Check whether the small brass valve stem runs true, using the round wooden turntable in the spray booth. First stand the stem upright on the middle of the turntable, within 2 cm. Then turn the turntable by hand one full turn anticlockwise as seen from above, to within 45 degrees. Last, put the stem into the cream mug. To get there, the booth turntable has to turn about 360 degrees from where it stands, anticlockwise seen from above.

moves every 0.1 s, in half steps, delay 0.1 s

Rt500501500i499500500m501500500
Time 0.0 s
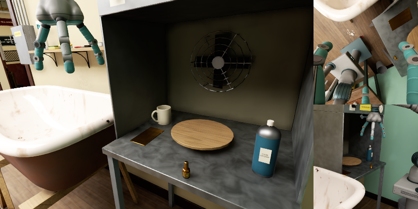C519 R433510382500600500599500488185t500394679i591553679m409553679e429461277

R516512495502500498500t500512500i490494500m510494500
R543530489506500496500
R565544483508500495500t500510499i491495499m509495499
R578554478511500491500t500507499i491495499m509495499
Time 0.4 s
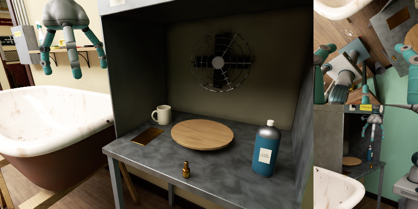C519 R439515381502600503599499488168t500406679i581547679m419547679e429461275

R582560476511500491500t500506500i490494500m510494500
R584560476513500491500t500506500i490494500m510494500
R584562476513500489500t500506500i489494500m511494500
R582562476513500489500t500507500i490494500m510494500
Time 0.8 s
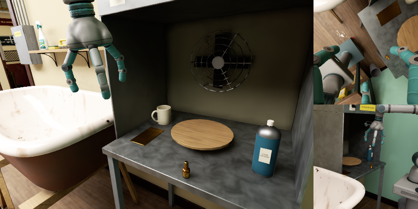C519 R457528376507599512599494488144t500414679i569540679m431540679e428463265

R582564476511500489500t500508500i490494500m510494500
R582564476511500489500t500509500i489494500m510494500
R578568476513500489500t500509500i490494500m510494500
R578568476513500489500t500509500i490494500m510494500
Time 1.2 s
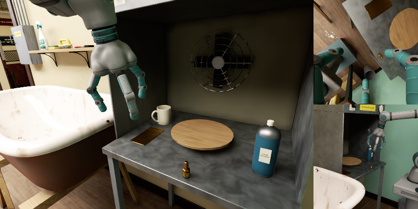C519 R475542371514597520598488487117t500425679i556532679m443533679e424465259

R576570474513500489500t500509500i490494500m510494500
R574572473513500489500t500510500i490494500m510494500
R570574473515500489500t500512500i490494500m510494500
R568578473515500487500t500512500i489494500m511494500
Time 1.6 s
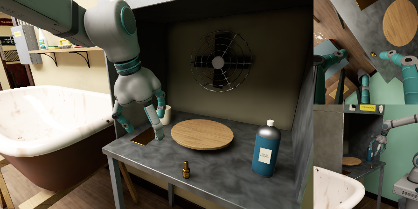C519 R492558366521593529598483486090t500438679i544525679m456525679e419466258

R560582470515500487500t500512500i489494500m511494500
R552588470515500487500t500512500i490494500m510494500
R536582473515500487500t500512500i495497500m505497500
R518570475513500489500t500512500i497498500m504498500
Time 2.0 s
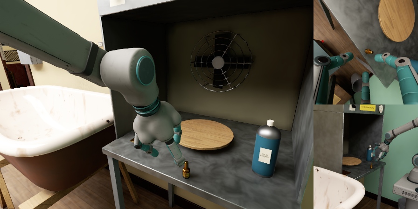C519 R503573360527588538596477484063t500452679i533519679m467519679e417467262

R505544484509500493500t500502500i498499500
R500518494t500506498i489493496m512493496
Rt500505500i499500500m501500500
Rt500504501
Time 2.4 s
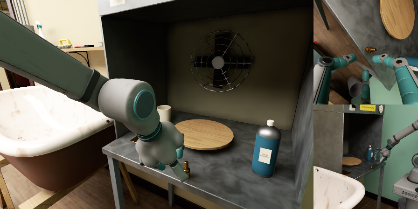C519 R506584357532584544595473483048t500461678i527516678m473516678e417467264

Rt500500501i504502501m496502501
R509502513502500498500t500501500i502501500m497501500
R526506534504500496500
R536516551506500496500
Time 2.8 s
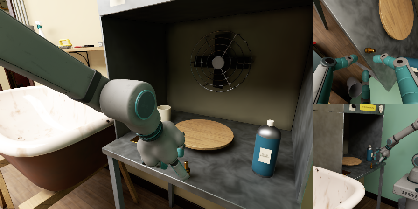C519 R507584358532584544595473483047t500465679i528516678m472516678e418467265

R542526557506500494500
R533542545506500494500
R514556523
R504554506
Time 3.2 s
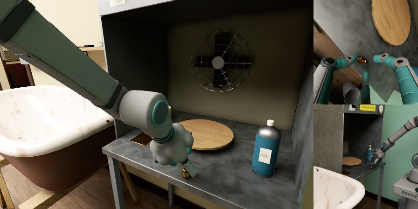C519 R515591369535581548594470481048t500466679i529517678m471517678e428466279

R500540500
R500524500
hold
hold
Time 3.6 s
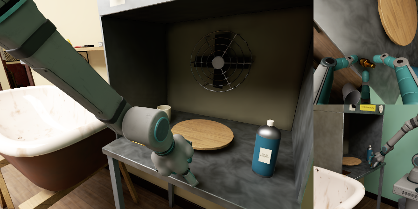C519 R515599370535580548594470481048t500466679i529517678m471517678e432468285

Rt500501500
Rt500505500i497498500m503498500
hold
Rt500505500i497498500m504498500
Rt500505500i497498500m504498500
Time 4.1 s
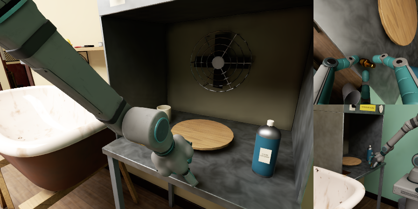C519 R515599370535580548594470481042t500470679i527516678m472516678e432468285

Rt500505500i497498500
Rt500505500i497498500m504498500
Rt500505500i496498500m504498500
Rt500505500m504498500
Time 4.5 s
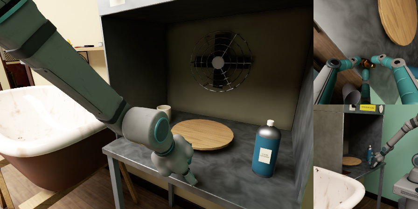C519 R515599370535580548594470481032t500476679i524513678m476513678e432468285

Rt500505500i496498500m504498500
Rt500505500i496498500m504498500
Rt500505500i496498500m504498500
Rt500502498i497498498m503498498
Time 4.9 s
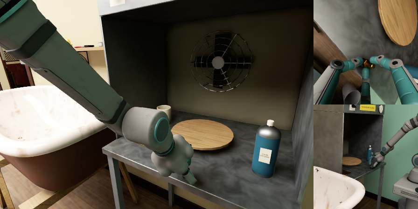C519 R515599370535580548594470481023t500482679i520512679m481511679e432468285

Rt500506496i491495495m509495495
Rt500510493i486492491m514492491
Rt500511494m514491491
Rt500510495
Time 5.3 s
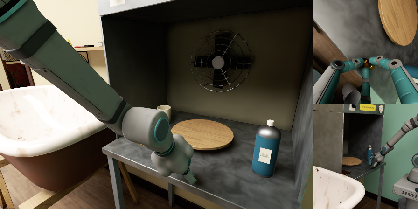C519 R515599370535580548594470481018t500484678i518510678m482510678e432468285

Rt500508496i487493493m510494495
hold
hold
R500482502
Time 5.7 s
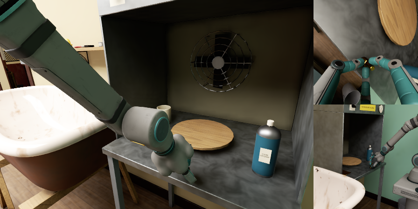C519 R515599370535580548593470481015t500486677i517510677m485509676e432468285

R502448506
R512428525500498500500
R522430552t500507497i490494494m509496495
R531450574498496502500t500508496i488493493m510496494
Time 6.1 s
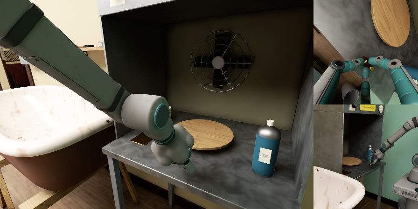C519 R516589372535580548594470482014t500486677i517510677m485508677e429466281

R537470591
R541488597500496502500
R541494599500496500500
R541496599500496500500
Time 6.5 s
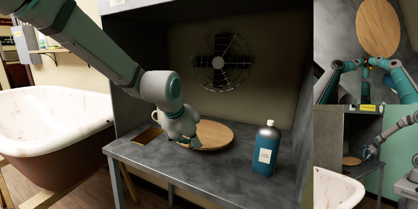C519 R524582391533581548594471484014t500486677i517509677m485508677e437467293

R541498599500496500500
R541500597500496500500
R539502597500496500500
R535506591500496500500
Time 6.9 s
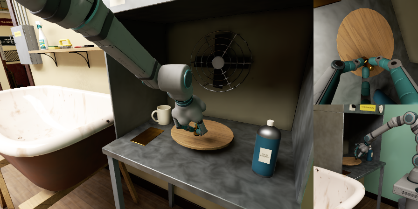C519 R532582410531582548595471487014t500486677i517509677m485508677e448473310

R530514576500496500500
R522522550
R510526523
R504522506
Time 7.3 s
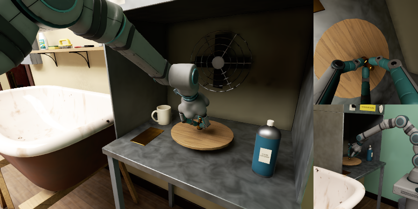C519 R540585429529583548595472490014t500486677i517509677m485508677e455480323

Rt500505498i492495496m505499498
hold
hold
Ri492495495
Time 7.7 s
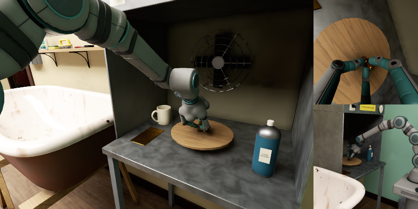C519 R541588430530582548595472490015t500485677i517509677m485509677e456482324

Rt500502499i496497498m502499499
Rt500499500i501500500m499500500
Rt500497500i502501500m498501500
Rt500496500i504502500m496502500
Rt500486500i509506500m490506501
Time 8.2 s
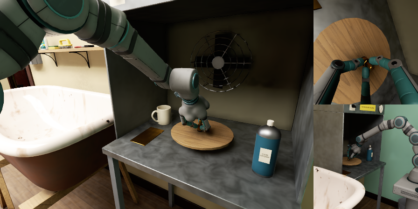C519 R541588430530582549595472490017t500484678i518510678m484509677e456482324

Rt500487501i511507501m492505502
R500500500i507504501
Rm497502501
R500482502500498498500i499500500
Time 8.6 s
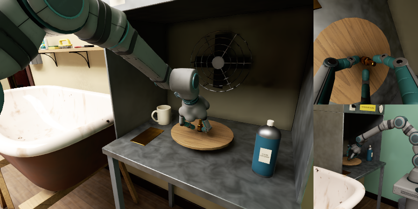C519 R541588430530582549595472490041t500470678i529516679m475514678e456482324

R500454504500496498500i498499500
R495444486500490494500i498499500
R489456457499484486500
R481476432497478480500
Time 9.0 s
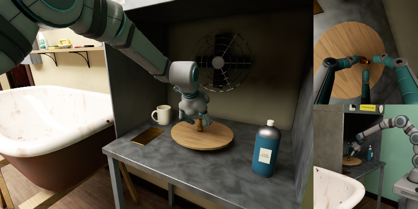C519 R540580429530581550595469494042t500470679i528516679m474515679e454479321

R476492420498476478500
R476510420497476480500
R479524428495478480500
R488536451497482482500
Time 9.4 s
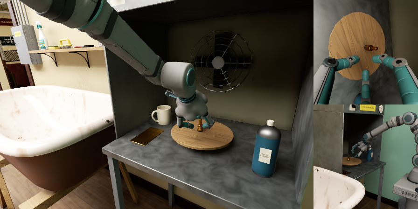C519 R535578413533577554588454510042t500470679i527515679m473515679e447472307

R494550479497486488500
R498550496496492494500
R500538500498496496500
R500522500
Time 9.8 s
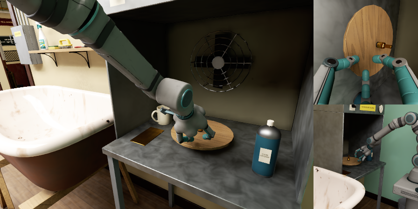C519 R534588406535575556581446521042t500470679i527515679m473515679e447473306

hold
Rt500497501
Rt500496502
Rt500495502
R510504495
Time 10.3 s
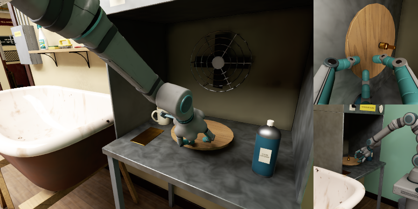C519 R534590407536574557581445521040t500472677i527515679m473515679e447473307

R529506488498502498500t500494502
R555506486494502496500t500494503
R579506488490502493500
R592506501488500493500t500493503
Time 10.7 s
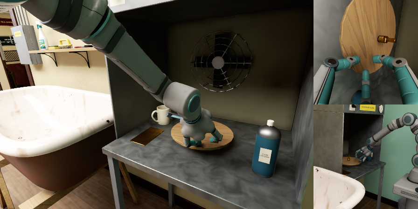C519 R540590405537575555580444522040t500472678i527515679m473515679e450474308

R595508517488498493500
R590508533486496493500t500492503
R583508548486492495500t500491503
R571508563486490497500
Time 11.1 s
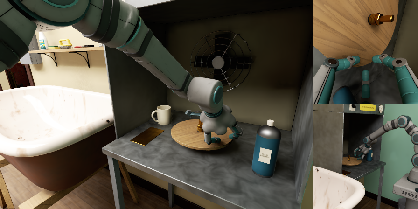C519 R562590409540578548576443530040t500472678i527515679m473515679e460480316

R559508575486488497500t500491503
R544510583486484497500t500491503
R529510590486482497500
R511510595488480495500t500491503
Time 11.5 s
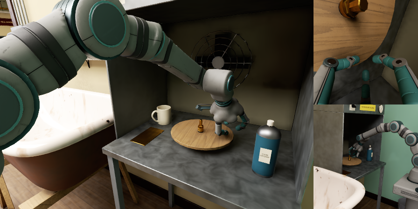C519 R573589423536582545572445542041t500470678i527515679m473515679e471492329

R495510598488478495500
R477510595490476495500
R463510590492476495500t500491503
R448510580492474495500
